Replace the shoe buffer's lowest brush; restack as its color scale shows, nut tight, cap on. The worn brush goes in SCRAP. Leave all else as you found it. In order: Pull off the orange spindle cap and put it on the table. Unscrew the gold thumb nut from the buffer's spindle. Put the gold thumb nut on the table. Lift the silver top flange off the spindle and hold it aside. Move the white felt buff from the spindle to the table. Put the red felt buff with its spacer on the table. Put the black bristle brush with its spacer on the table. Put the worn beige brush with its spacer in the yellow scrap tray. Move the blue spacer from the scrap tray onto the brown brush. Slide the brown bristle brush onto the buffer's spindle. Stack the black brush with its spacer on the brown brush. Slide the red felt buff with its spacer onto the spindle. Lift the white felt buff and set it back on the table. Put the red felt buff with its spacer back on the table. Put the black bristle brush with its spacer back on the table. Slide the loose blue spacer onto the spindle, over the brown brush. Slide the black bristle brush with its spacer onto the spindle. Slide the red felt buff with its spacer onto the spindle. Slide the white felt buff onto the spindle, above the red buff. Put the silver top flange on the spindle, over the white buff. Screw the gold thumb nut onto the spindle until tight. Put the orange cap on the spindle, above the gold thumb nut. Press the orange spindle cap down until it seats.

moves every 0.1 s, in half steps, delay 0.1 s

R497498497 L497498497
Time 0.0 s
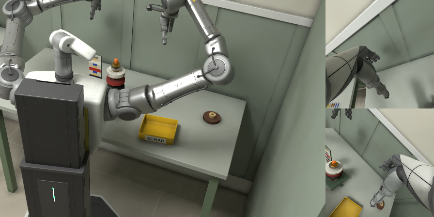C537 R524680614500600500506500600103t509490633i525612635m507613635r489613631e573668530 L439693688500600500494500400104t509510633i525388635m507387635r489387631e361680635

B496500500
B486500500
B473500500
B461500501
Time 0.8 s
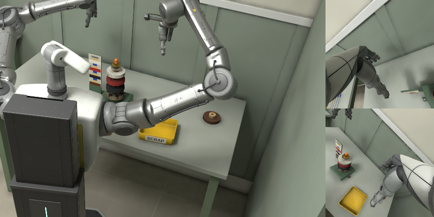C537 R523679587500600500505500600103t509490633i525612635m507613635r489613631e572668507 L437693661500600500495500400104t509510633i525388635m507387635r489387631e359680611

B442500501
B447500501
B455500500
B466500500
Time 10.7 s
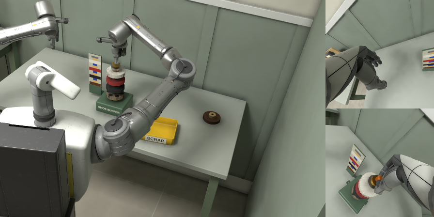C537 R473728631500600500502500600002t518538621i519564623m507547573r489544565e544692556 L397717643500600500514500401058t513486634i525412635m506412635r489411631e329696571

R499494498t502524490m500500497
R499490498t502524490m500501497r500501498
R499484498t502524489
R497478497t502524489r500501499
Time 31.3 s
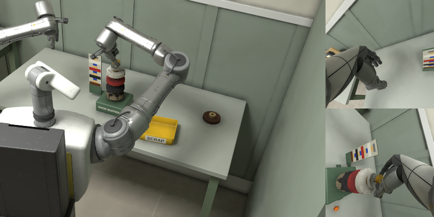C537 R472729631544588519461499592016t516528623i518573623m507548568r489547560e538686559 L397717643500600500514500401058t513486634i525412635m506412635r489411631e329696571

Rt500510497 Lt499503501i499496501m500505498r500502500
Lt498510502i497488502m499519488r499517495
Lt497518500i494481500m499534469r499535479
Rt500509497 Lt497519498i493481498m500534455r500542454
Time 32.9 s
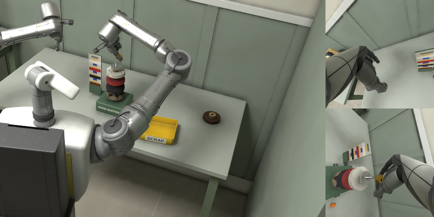C537 R477721630544588519461500592016t516528622i518573623m507549567r489547560e540683555 L405718641501600500514500401045t512490631i517403635m506453580r489456571e335696574

R575540495500508500500t501518494i502483493 L602506481502500501500i500505495
R564554494500510500500t502520493i503482492 L599508482t500495499i500503501
R555562498500510500500t502521493i503481492 L597510483t501488498i501512499m500500497r500500497
R551566498500512500500t502521493 L597510483t500499500i500500499m501500500r501500500
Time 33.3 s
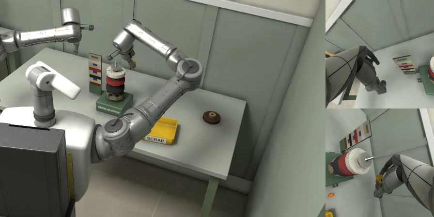C537 R493730630545588517465499594016t516529623i518572623m507549567r489547560e551688549 L428720638500600500514500401038t513486628i516412631m506453580r489456571e351695579

R551566498500512500500t502521493 L599508482t500495499i501505498m500500499r500500499
R551566497500512500500t502521492 L599508482t500491498i501509497m500500497r500499498
R551566497500512500500t502521492 L598508481t501485497i502516497r500500497e590494500
R549566496500512500500t502521492 L596510481t499508500i499493499m500500502r500500502
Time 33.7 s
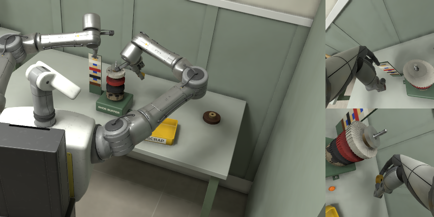C537 R505746630546588513474500596016t516529623i518572623m507549567r489547560e557695545 L450722635500600500514500401026t514479627i517419630m507453578r489456570e371695581

R549564496500512500500t502521492 L589508483
R551566497501512498500t502521492 L571506486
R551566498501512498500t502521492 L549502490m500500501r500500501
R549564498500512500500t502521492 L523500494
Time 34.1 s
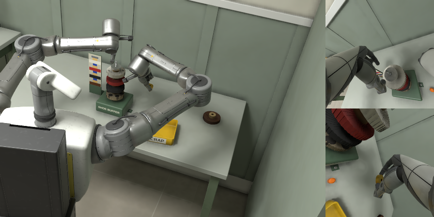C537 R516761629547588508483500599016t516529623i518572623m507549567r489547560e561701542 L469724631500600500514500401036t513486627i516413629m507453580r489456571e389694580

R549564496500512500500t502521492 L503498497
R549566496500512500500t502521492 L497498497
R546566499500512500500t502521492 L497498497500500500500
R534572498500508500500t502521492
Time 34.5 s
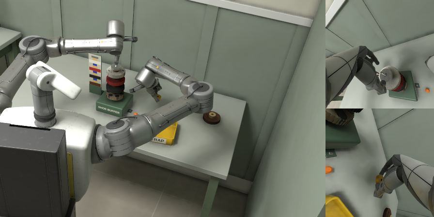C537 R528776629548588503492500600016t516529623i518572623m507549567r489547560e564707540 L473725631500600500514500401037t513486627i516412629m507453580r489456571e392694579

R520574498501504498500t502521492
R509558498502502499500t502521492
R501538498t502521492
R497518497t502521492
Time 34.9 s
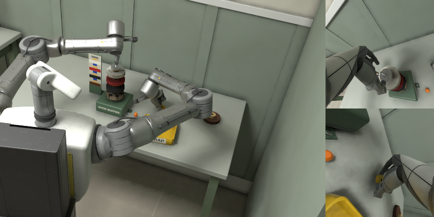C537 R534792629548588501497500600016t516529623i518572623m507549567r489547560e564715540 L473725631500600500514500401038t513486627i516412629m507453580r489456571e392694579

Rt501521492
Rt501521492
Rt501521492
Rt501521492
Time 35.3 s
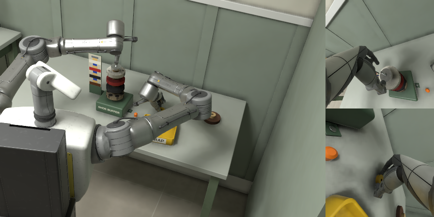C537 R533794629548588502496500600016t516529622i518572623m507549567r489547560e564716541 L473725631500600500514500401038t513486627i516412629m507453580r489456571e392694579

Rt501521492
Rt501521492
Rt501521492 L495498496
Rt501521492
Rt501521492
Rt501521492
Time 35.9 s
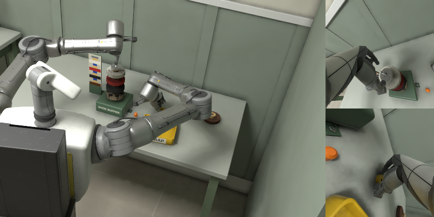C537 R533794629548588502496500600016t516529622i518572623m507549567r489547560e564716541 L472725631500600500514500401038t513486627i516412629m507453580r489456571e392694579

Rt501521492
Rt501511497i502490497 L498512499t501496496i500503496
R499498498t500499500i500499500 L498536499t501495495i500505495
R498500499i500501500 L496552499i500505496
Rt500499500 L496552499t501498498i501505498e498526506
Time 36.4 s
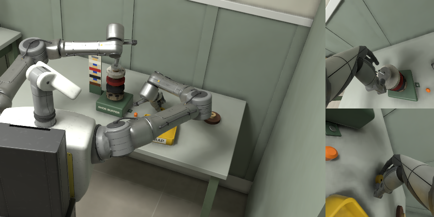C537 R533794628548588502496500600017t516528623i518573624m507549567r489547560e564716541 L472730631500600500514500401031t514482623i516417624m507453580r489456571e391697580

R499498498i500501500 L498536499i500505500
Rt500499500i500501500 L499516498t500499500i500504500
R499486498t499495500i499505500m500500501 Lt500498500i500505500
R498466499t499492500i499509500m500499506r500498505 Lt500499502i501503499
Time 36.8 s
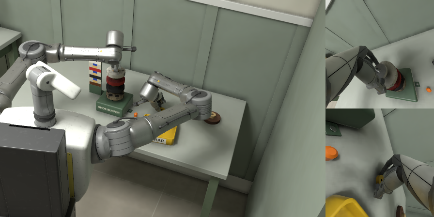C537 R533794628548588502496500600019t516526623i517575624m507549567r489547560e564716541 L472737631500600500514500401029t514482622i517421624m507453580r489456571e390701581

R496448499500500508500i499507500r500497507 Lt500494502i501507498m500500498r500500497
R492436500499500518500t500497500i500503500m500500506r500497507 Lt500489500i501511496m500500496
R489434501498500527500m500500506r500499506 Lt500488499i501511497r500500497
R489438503498500533500m500500506r500499504 Lt501488497i502512497m500500497r500500497
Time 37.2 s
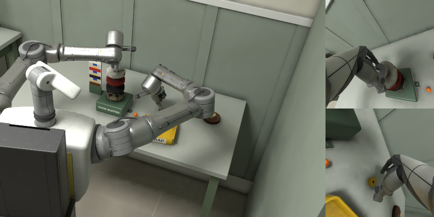C537 R532783629540592501496500600029t515520623i517582624m507548574r489544567e565711538 L472737631500600500514500401026t514480624i517423623m507452578r489456569e390701581

R488440505500500535500m500499505r500500503 L499488498t501488497m500500497r500500497
R487440502500502535500 L499474498t501489497m500500497r500500497
R487442502500502535500r500500501 L499460498t501489497m500500497r500500497
R487442502499500537500 L499454496t501489497m500500497r500499497
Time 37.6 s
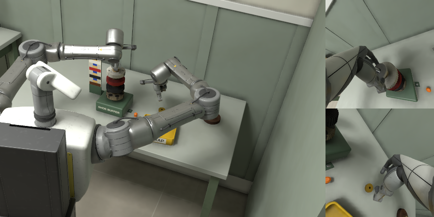C537 R528771630515599501497500600028t515520623i517582624m507547580r489544571e569708532 L472734631500600500514500401026t515480623i517423624m507452574r489456565e390700580

R487444502497500537500 L497456497t500493499i501508498m500500497r500499497
R487444502498500535500 L496458499t500494499i501507498m500500497r500499497
R485444502500500535500 L496466499t500493499i501508498m500500497r500499498
R487446502500500535500 Lt500491498i501509497m500500497
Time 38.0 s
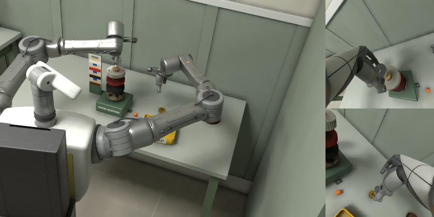C537 R525759631488599500497500600028t515520623i517582624m507547580r489543571e571707529 L472725631500600500514500401027t515480623i517423624m507452571r489455561e391695579

R487448502500500535500 Lt500489498i501510497m500499498r500498499
R487448502500502535500 Lt501488498i502512496
R487454500499502531500 Lt501488498
R490464499499500525500 Lt501488498
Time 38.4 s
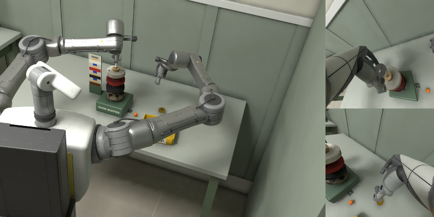C537 R521747632462593499498500600028t515520623i517582624m507547580r489543571e573709526 L472724631500600500514500401027t515480623i517423624m507451568r489453560e392694579

R492478500500500515500 Lt501488498
R496490499500500506500 Lt501488498
Lt501488498i501511497
R497498497 Lt501488498
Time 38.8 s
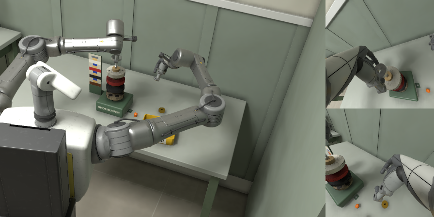C537 R520743632454589499498500600028t515520623i517582624m507547580r489543571e573711526 L472724631500600500514500401027t515480623i517423624m507451568r489453560e392694579

Lt501488498
Lt501489498
Lt501489498
R494498498
hold
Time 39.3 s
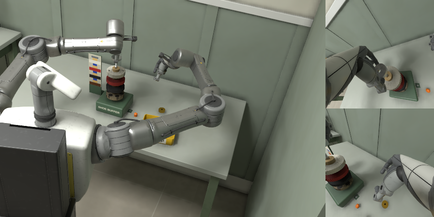C537 R520743632454589499498500600028t515520623i517582624m507547580r489543571e573711526 L472724631500600500514500401027t515480623i517423624m507451568r489453560e392694579

R497496497
hold
hold
L481496501
R494498498 L461496503
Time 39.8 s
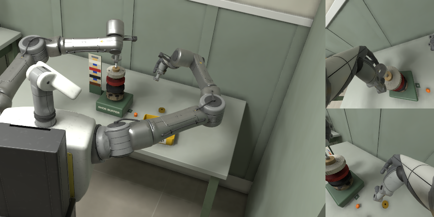C537 R519743632454589499498500600028t515520623i517582624m507547580r489543571e573711526 L472724631500600500514500401027t515480623i517423624m507451568r489453560e392694579

R480492498 L451498504t501489498
R459486496 L448498505t501489498
R437478496 L448498505t501489498e461500505
R418472496 L448498505t501488498
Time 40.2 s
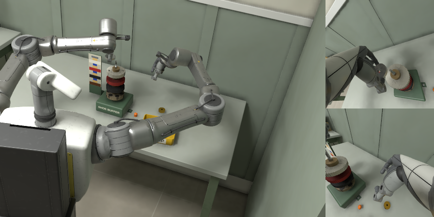C537 R515742632454589499498500600028t515520623i517582624m507547580r489543571e572710527 L463724632500600500514500401027t515480623i517423624m507451568r489453560e383695581

R409468496 L448498505t501488498
R405470497 L448498505t501489498
R403480496 L449496503t501489498
R406492495 L451496504t501489498
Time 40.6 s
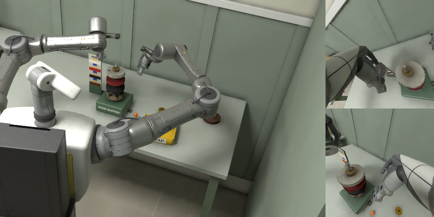C537 R496736631454589499498500600028t515520623i517582624m507547580r489543571e567706535 L452724634500600500514500401027t515480623i517423624m507451568r489453560e372696582

R410504494e466492542 L450498506t501488498
R418512494e468492538 L450498506t501488498
R439512496e471500533 L449498503t501489498
R459510496 L449498503t501489498
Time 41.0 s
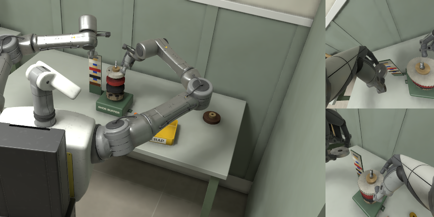C537 R477737631454589499498500600028t515520623i517582624m507547580r489543571e561704543 L442724636500600500514500401027t515480623i517423624m507451568r489453560e363697581

R482506497 L453496505t501489498
L459496504t501488498
L477498501t501488498
Lt501488498
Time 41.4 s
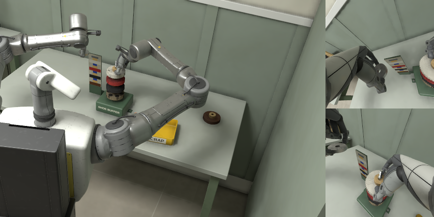C537 R472739631454589499498500600028t515520622i517582624m507547580r489543571e559704545 L432724637500600500514500401027t515480623i517423624m507451568r489453560e354698580

Rt500499500 Lt501489498
Lt501489498
Ri500498500 Lt501489498
R496498499t500503500i500495500 Lt501488498
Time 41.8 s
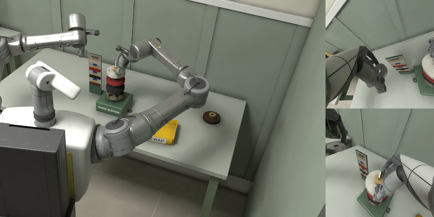C537 R472739631454589499498500600028t515520622i517582624m507547580r489543571e559704545 L431724637500600500514500401027t515480623i517423624m507451568r489453560e354698580

R496496499i500495500 Lt501488498
Rt501504500i501495500 Lt501488498
R497500497t501504500i501495500 Lt501489498
Rt501504500i501495500 L497496497t501489498
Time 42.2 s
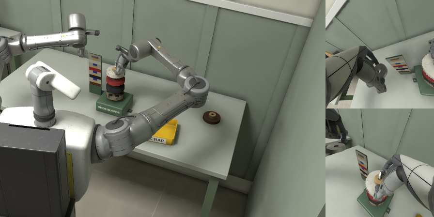C537 R472739631454589499498500600022t515523622i517576624m507547580r489543571e558704546 L431724638500600500514500401027t515480623i517423624m507451568r489453560e354698580

R499498498t501504500i501495500 Lt501488498
Rt501504500i499500500 Lt501488498
Rt500502500i500497499 Lt501488498
Rt500507498i501492497m500500497r500500498 Lt501488497
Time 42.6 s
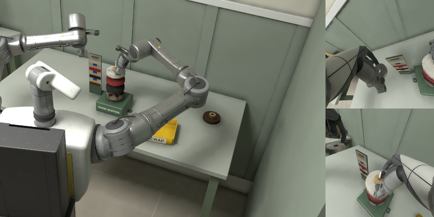C537 R472739631454589499498500600018t516526622i517574624m507547580r489543571e559704546 L431724637500600500514500401027t515480623i517423624m507451568r489453560e353698580

Rt501512497i503486495r500500497 Lt501488497
Rt501513496i503485494m500500496r500500497 Lt501489498
Rt500510498i501489496m500500497r500500497
Rt500506499i500493498m500500497r500500497
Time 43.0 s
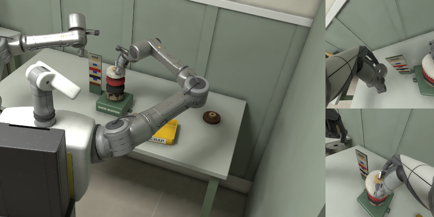C537 R472739631454589499498500600016t516527622i518572623m507547576r489544568e559704546 L431724638500600500514500401026t515480622i517423624m507451568r489453560e354698580

R497494497t500506499m500500497r500500497 Lt501489498
R499476498t500506499m500500497r500500497
R499452498t500506499m500500497r500501497
R497422497
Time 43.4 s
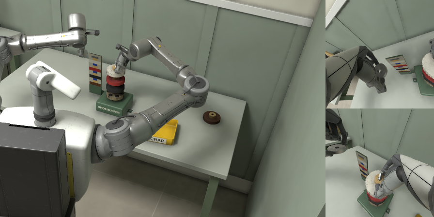C537 R472736631453588499498500600017t516527622i518572624m507547573r489544564e558704546 L431724638500600500514500401026t515480623i517423624m507451568r489453560e353698580

R497404497501500498500t500506498m500500497r500501497
R497414497t500508498i501492497m500500497r500501498
R502438501t501510498i502490497m500501497
R522468511t501511497i502489496r500501499
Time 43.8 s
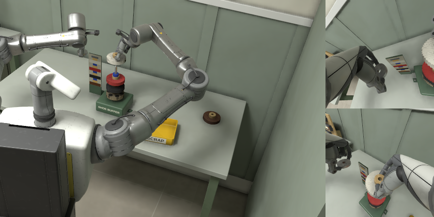C537 R472719631454589499498500600017t516527622i518572624m507547569r489545561e556696546 L431724637500600500514500401026t515480623i517423624m507451568r489453560e353698580

R546494520t500512497i502488495m500501499r500501499
R570512530t501514496i502487494
R585522538500502500500t501514496i502486494
R583540537500510500500t501514496
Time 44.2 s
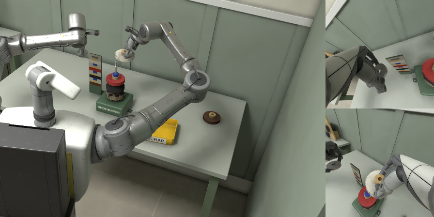C537 R484718636454589499498500600016t516527622i518571623m507548568r489546560e558697545 L431724637500600500514500401026t515480623i517423624m507451568r489453560e354698580

R574556533500516500500t500514496i502487495
R563572525502520499500t500514496
R556582523502524499500t500514496e514522488
R550588521500526500500t500514497e512524489
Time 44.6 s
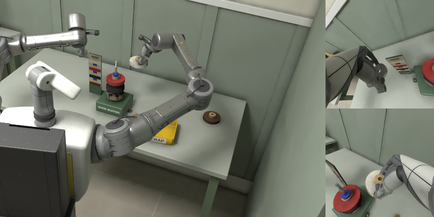C537 R500732644454589505510500599016t516527622i518571623m507548568r489546560e562704542 L431724637500600500514500401026t515480623i517423624m507451568r489453560e353698580

R551586519500528500500t500514497 Lt501489498
R551588519501528498500t500514497 Lt501489498
R549586519501526498500t500514496 Lt501489498
R548586521501526498500t500514496 Lt501489498
